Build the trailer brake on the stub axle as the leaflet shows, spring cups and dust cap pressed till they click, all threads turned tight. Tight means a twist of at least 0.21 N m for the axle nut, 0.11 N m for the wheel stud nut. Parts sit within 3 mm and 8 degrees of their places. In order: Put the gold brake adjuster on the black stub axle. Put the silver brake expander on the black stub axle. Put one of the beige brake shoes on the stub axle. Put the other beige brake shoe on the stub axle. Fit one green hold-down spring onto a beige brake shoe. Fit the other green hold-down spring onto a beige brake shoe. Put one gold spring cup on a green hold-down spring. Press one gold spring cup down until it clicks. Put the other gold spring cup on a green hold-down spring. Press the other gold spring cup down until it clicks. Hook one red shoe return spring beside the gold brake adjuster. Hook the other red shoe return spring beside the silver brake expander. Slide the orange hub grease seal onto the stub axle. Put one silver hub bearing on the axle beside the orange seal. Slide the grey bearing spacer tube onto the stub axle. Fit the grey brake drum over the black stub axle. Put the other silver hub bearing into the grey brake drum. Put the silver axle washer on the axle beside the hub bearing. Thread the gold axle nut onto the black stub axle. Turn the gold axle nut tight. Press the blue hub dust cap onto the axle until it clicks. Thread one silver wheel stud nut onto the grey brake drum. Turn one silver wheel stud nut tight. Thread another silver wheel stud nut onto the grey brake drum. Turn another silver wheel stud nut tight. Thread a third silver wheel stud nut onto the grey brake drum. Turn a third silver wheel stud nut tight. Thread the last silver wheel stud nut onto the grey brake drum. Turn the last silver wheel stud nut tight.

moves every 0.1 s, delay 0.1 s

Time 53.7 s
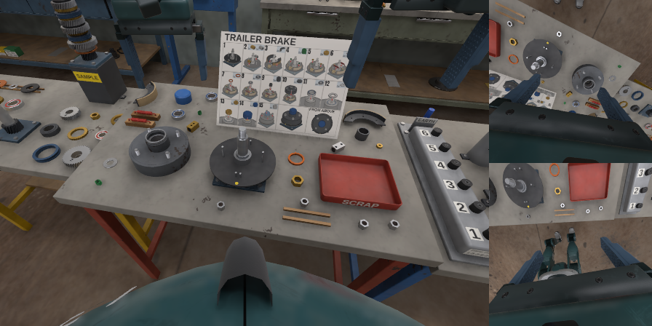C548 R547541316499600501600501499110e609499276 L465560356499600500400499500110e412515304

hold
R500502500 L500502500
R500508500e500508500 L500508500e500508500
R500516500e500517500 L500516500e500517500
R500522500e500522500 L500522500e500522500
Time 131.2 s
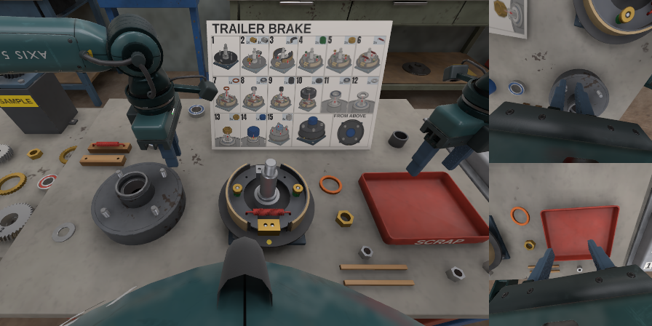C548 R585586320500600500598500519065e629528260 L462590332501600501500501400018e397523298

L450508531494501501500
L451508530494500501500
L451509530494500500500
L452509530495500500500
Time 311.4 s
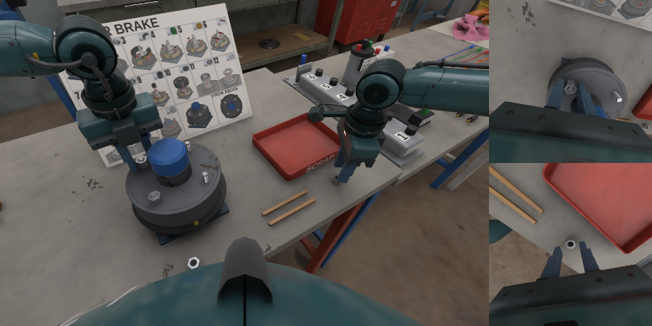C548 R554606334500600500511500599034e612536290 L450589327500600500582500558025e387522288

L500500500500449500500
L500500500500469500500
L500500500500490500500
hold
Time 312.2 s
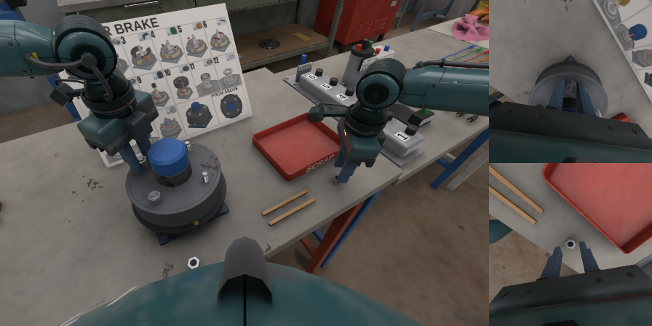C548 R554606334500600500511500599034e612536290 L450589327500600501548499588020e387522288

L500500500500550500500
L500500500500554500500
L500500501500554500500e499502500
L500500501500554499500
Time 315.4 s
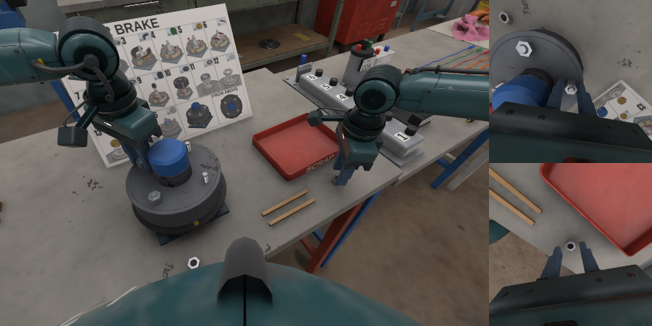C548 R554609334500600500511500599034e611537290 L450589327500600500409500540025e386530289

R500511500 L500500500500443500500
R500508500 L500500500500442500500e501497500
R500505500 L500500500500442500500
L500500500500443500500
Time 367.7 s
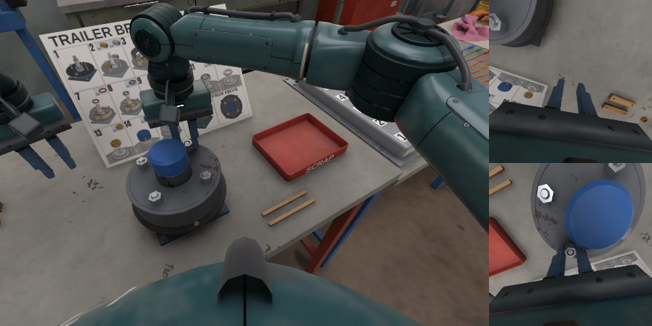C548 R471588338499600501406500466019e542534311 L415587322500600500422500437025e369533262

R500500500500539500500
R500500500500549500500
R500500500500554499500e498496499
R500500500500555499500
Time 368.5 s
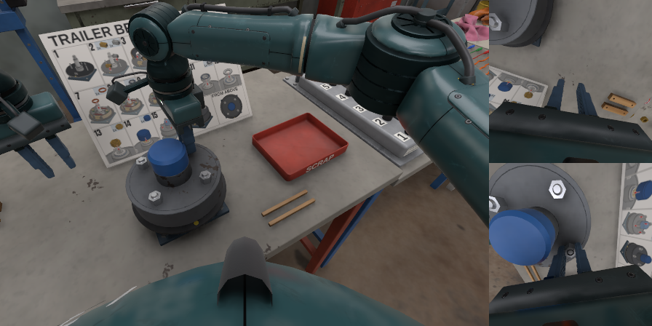C548 R471588338500600501456500590018e541532311 L415586322500600500422500437025e369533262

R500500500500555499500e498495499
R500500500500554499500
R500500500500555499500
R500500500500555499500e499497499
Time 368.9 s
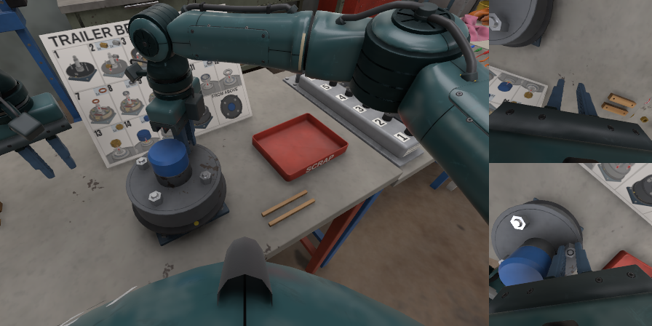C548 R471588338500600500537500593018e540530311 L415587322500600500422500437025e369533262

R500500500500554499500
R500500500499554499500
R499500500500554499500e498496499
R499500500500554499500
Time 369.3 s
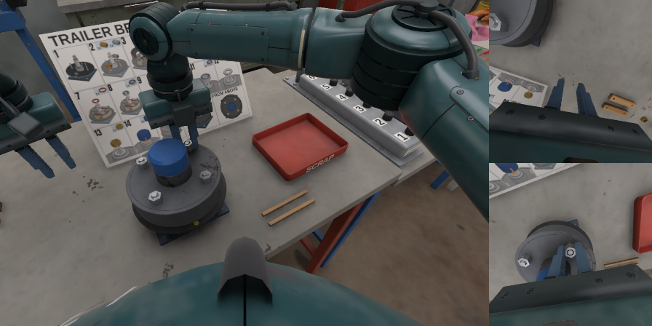C548 R471588338500600499594500535018e540530311 L415586322500600500422500437025e369533262

R499500500500554500500e500494499
R500500500500554500500
R500500501500555499500
R500500501500554499500e498494499
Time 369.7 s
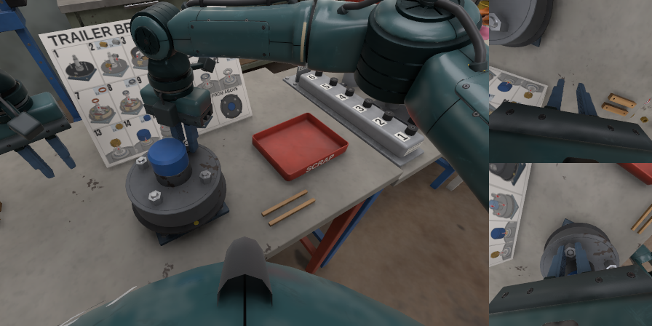C548 R471588338499600499589500454018e540527310 L415586321500600500422500437025e369533262

R499500501501554499500
R499500501501555499500
R500500501500554499500e499493498
R500500501500550500500
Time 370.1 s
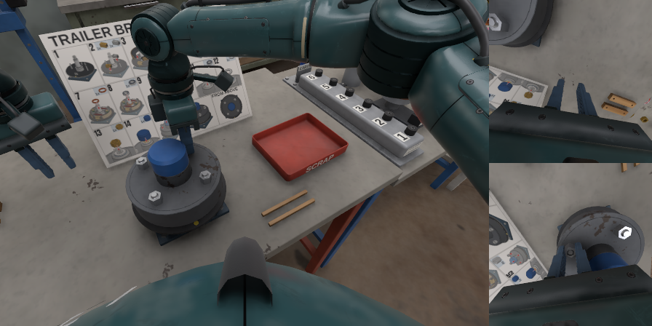C548 R471589338499600500526500403018e540525310 L415586322500600500422500437025e369533262

R500500500500531499500
R500500500500511499500
hold
hold
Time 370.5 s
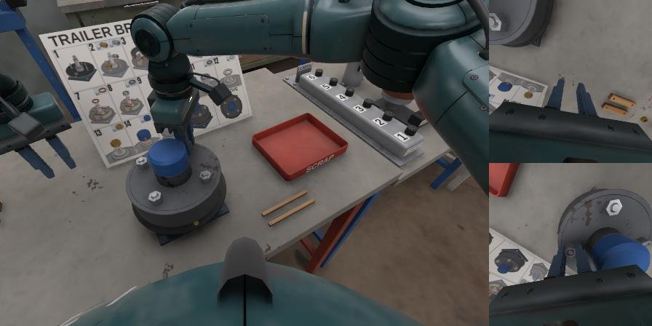C548 R471589338499600500488500401018e540523309 L415586322500600500422500437025e369533262

R500500500500487500510
R500500500500473500507
R500500500500460500500e498503501
R500500500500451500500
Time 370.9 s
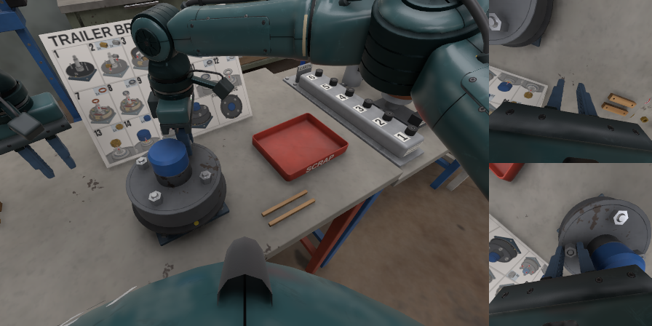C548 R471589338499600500515500401025e540524310 L415586322500600500422500437025e369533262

R500500500500446500500
R500500500500445500500e499506501
R500500500499444500500
R500500500499445500500e500505500
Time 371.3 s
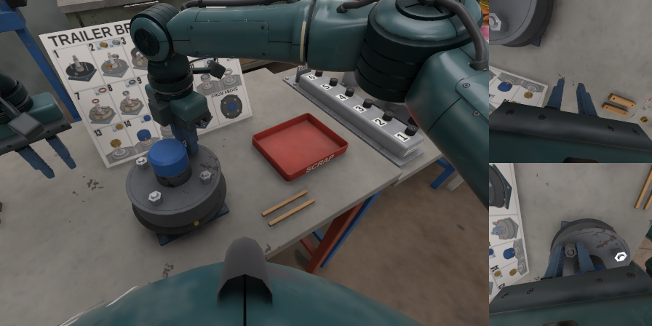C548 R471588338500600499583500444025e540527310 L415586321500600500422500437025e369533262

R500500500500446501500
R500500500500445501500e501502500
R501500500500446500500
R500500500500446500500
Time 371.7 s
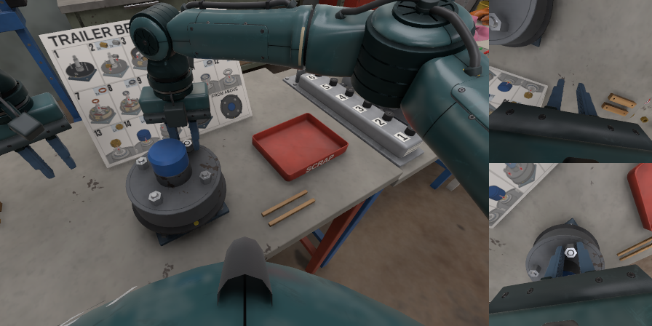C548 R471588338500600499597500524025e540528310 L415586321500600500422500437025e369532262

R500501499499446500500e500504500
R500500500500446500500
R500500500500445501500
R500500500500445501500e500501501
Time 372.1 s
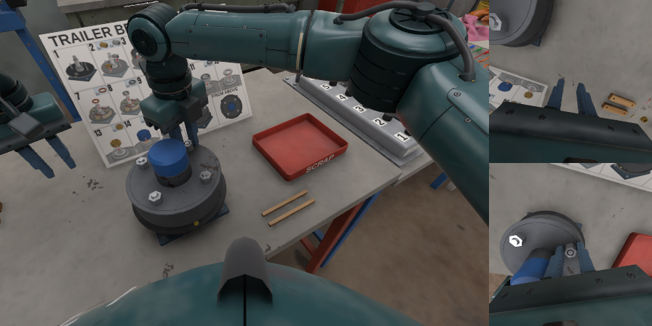C548 R471588338501600500548500588025e540530311 L415586322500600500422500437025e369533262

R500500501500446500500
R500500500500445500500
R500500500499445500500e500502500
R500500501500446500500
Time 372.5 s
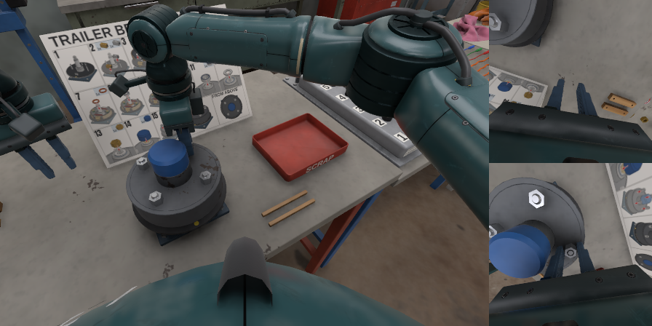C548 R471589338501600501467500594025e540532311 L415587322500600500422500437025e369533262

R500500500500445501500
R500500500499446501500e501503501
R500500500500446500500
R500500500500445500500e501501500
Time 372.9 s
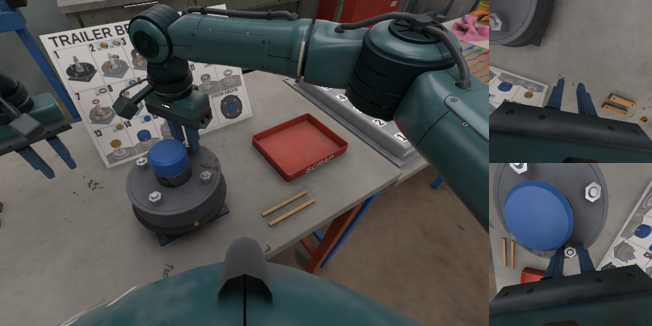C548 R471589338500600501408500539025e540533311 L415587322500600500422500437025e369533262

R500500500500445501500
R500500500500449501500
R500500500500469500500e500500500
R500500500500489500500
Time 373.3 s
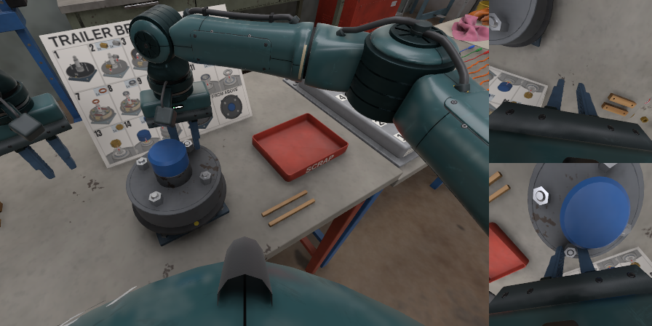C548 R471589338500600501406500465025e541534311 L415587321500600500422500437025e369533262

hold
hold
R500500500500513500488
R500500500500527500500
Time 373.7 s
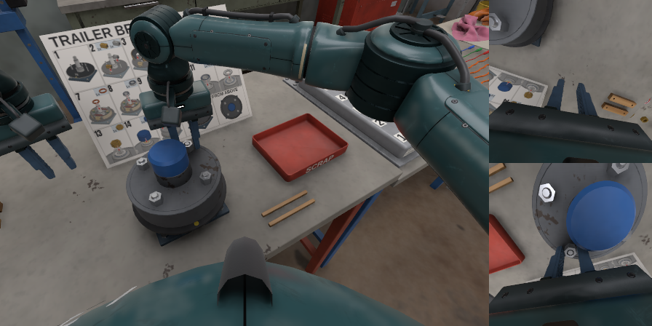C548 R471589338499600501407500463024e541534311 L415587322500600500422500437025e369533262

R500500500500540500500e498497500
R500500500500550499500
R500500500500554499500
R500500500500554500500e498497500
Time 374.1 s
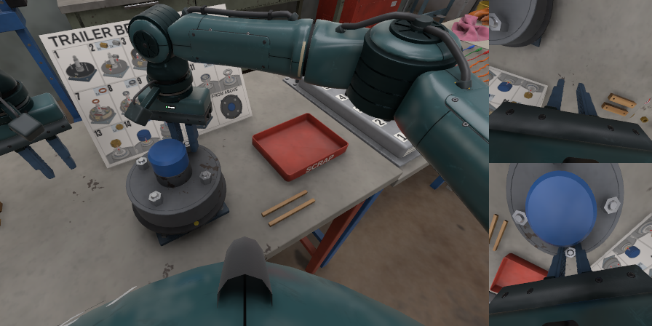C548 R471589338500600501404500527018e541533311 L415587322500600500422500437025e369533262

R500500500500555499500
R500500500500555499500
R500500500500555499500e499496499
R500500500500555499500
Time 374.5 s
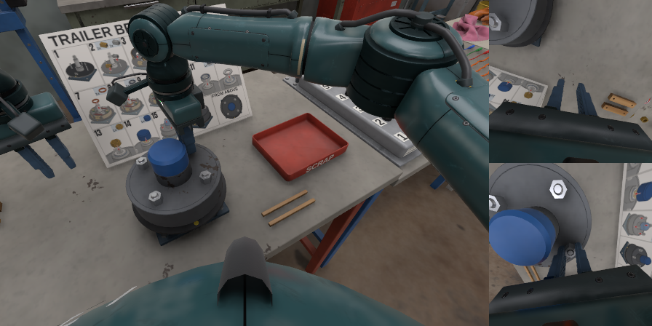C548 R471589338500600500455500589018e540532311 L415586322500600500422500437025e369533262

R500500500500555499500
R500500500500555499500e499497499
R500500500500554499500
R500500500500554499500
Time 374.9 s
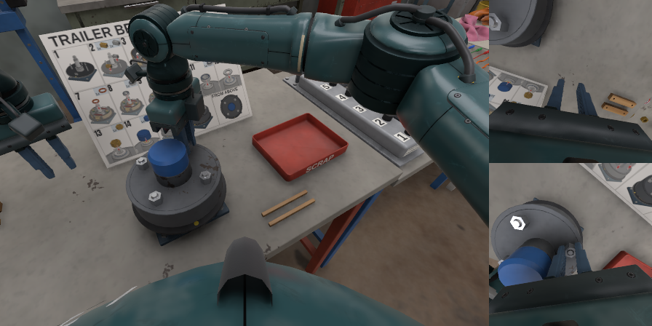C548 R471589338500600500537500593018e540531311 L415587322500600500422500437025e369533262

R500500500500554499500e499495499
R500500500500555499500
R500500500500556499500
R500500500500555499500e499495499
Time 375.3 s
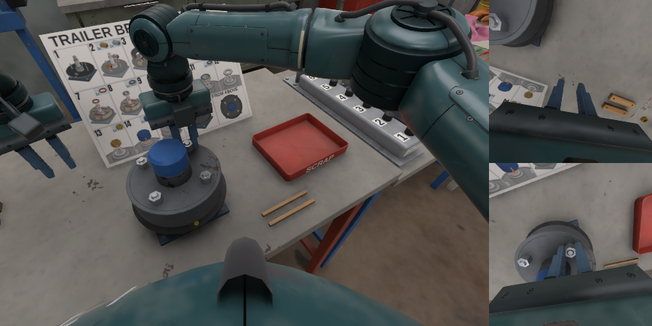C548 R471589338500600499597500526018e540530311 L415587322500600500422500437025e369533262

R500500500500554500500
R500500500500554499500
R500500500500555499500e499494499
R499500500500555499500
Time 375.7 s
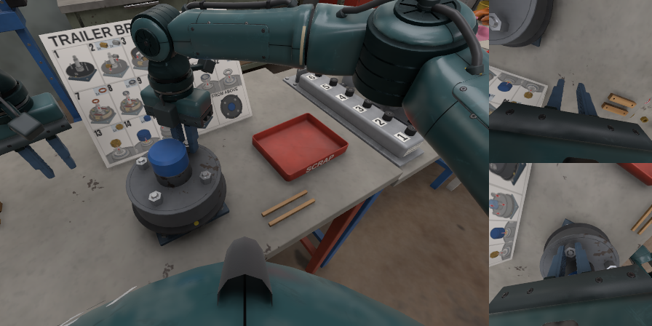C548 R471589338499600499589500455018e540528310 L415587322500600500422500437025e369533262

R499500500500555499500
R499500500500555499500e499493498
R500500500500554499500
R500500500500551499500
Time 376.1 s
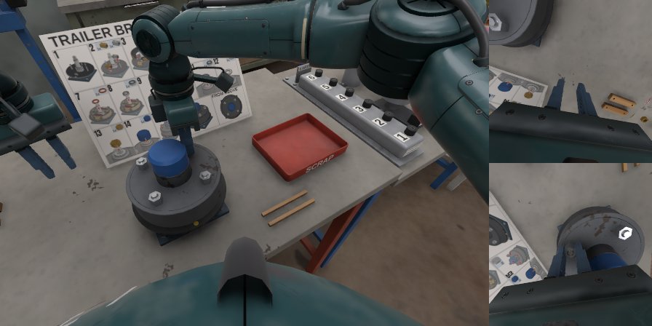C548 R471589338499600499526500403018e540525310 L415587322500600500422500437025e369533262

R499500500500531499500
R499500500500511499500
hold
hold
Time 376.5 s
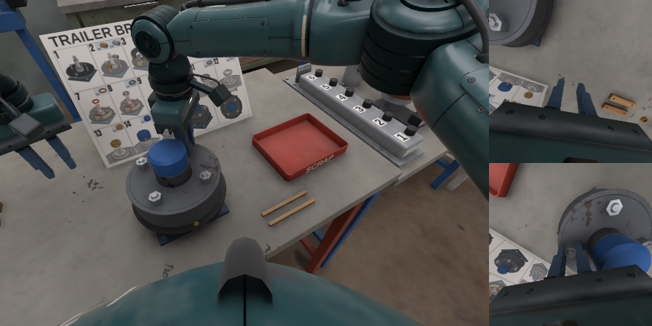C548 R471589338499600500487500401018e540524310 L415587322500600500422500437025e369533262

R499500500500487500510
R499500500500472500507e499502500
R500500500500459500500
R501500500500450500500
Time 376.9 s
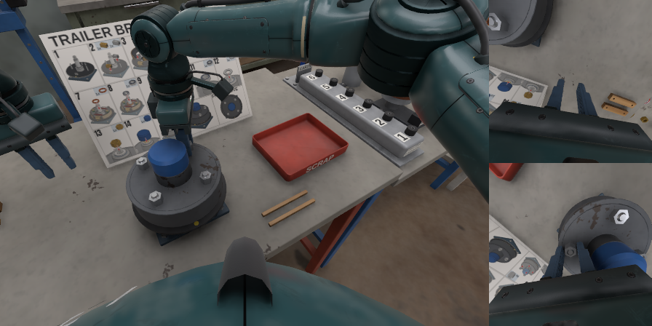C548 R471589338499600500516500401025e540525310 L415587321500600500422500437025e369533262

R501500500500447500500e500504501
R500500500499446500500
R500500500499445500500
R500501500500446501500e500504501
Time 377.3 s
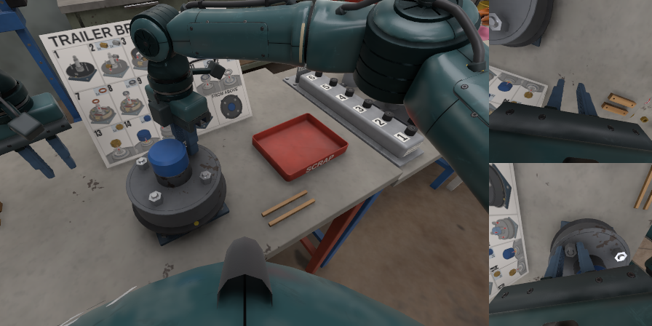C548 R471589338500600499583500444025e540527310 L415587322500600500422500437025e369533262

R501500500500446501500
R501500500500446500500
R500500500500445500500e499503500
R500500500500445500500
